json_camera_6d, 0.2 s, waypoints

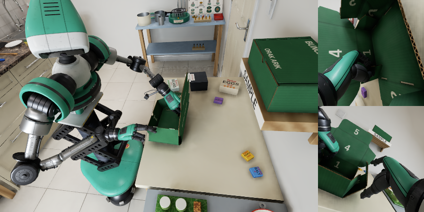R -52 139 855, 86 37 35, 50 -52 -69, 96, tips 15 -12 123, 24 104 125, 6 106 125, -10 40 66, -21 39 59. L 120 26 1024, 59 39 71, -30 -71 64, 0, tips 13 -39 123, 21 -53 125, 7 -49 125, -10 -43 56, -22 -42 51. Base. Camera 784, -11 -72 -69
{"right": {"position": [-0.052, 0.139, 0.855], "rotation": [0.075, -0.773, 0.630, 0.500, -0.517, -0.695], "gripper": 0.096, "thumb": [0.015, -0.012, 0.123], "index": [0.024, 0.104, 0.125], "middle": [0.006, 0.106, 0.125], "ring": [-0.010, 0.040, 0.066], "little": [-0.021, 0.039, 0.059]}, "left": {"position": [0.120, 0.026, 1.024], "rotation": [-0.754, 0.585, 0.298, -0.296, -0.708, 0.641], "gripper": 0.000, "thumb": [0.013, -0.039, 0.123], "index": [0.021, -0.053, 0.125], "middle": [0.007, -0.049, 0.125], "ring": [-0.010, -0.043, 0.056], "little": [-0.022, -0.042, 0.051]}, "base": [0.000, 0.000, 0.000]}

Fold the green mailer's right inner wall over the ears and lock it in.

{"right": {"position": [-0.047, 0.150, 0.872], "rotation": [0.094, -0.771, 0.629, 0.533, -0.495, -0.686], "gripper": 0.096, "thumb": [0.015, -0.012, 0.123], "index": [0.024, 0.106, 0.124], "middle": [0.006, 0.106, 0.125], "ring": [-0.010, 0.040, 0.066], "little": [-0.021, 0.040, 0.059]}, "left": {"position": [0.122, 0.030, 1.027], "rotation": [-0.760, 0.577, 0.299, -0.293, -0.715, 0.635], "gripper": 0.000, "thumb": [0.013, -0.069, 0.108], "index": [0.019, -0.035, 0.116], "middle": [0.005, -0.038, 0.118], "ring": [-0.010, -0.043, 0.055], "little": [-0.021, -0.041, 0.051]}, "base": [0.000, 0.000, 0.000]}
